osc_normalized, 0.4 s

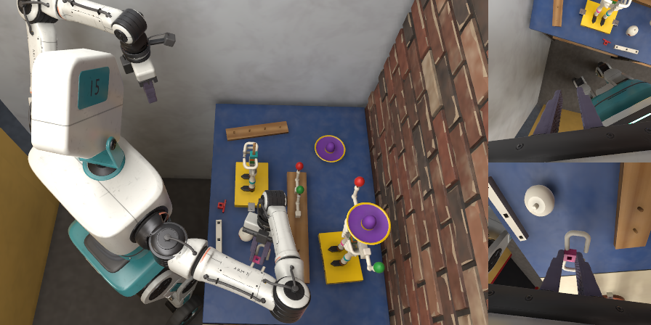R 246 -366 91, -40 -17 -90, 39 -92 1, 23. L 302 119 456, -1 0 -100, -39 -92 0, 30. Base. Camera -40 -561 1474, 33 30 -90, 69 -72 1

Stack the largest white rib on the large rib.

[0.091, 0.020, 0.209, 0.000, 0.003, 0.448, 1.00, 0.000, 0.000, 0.000, 0.000, 0.000, 0.000, 0.54, 0.000, 0.000, 0.000]
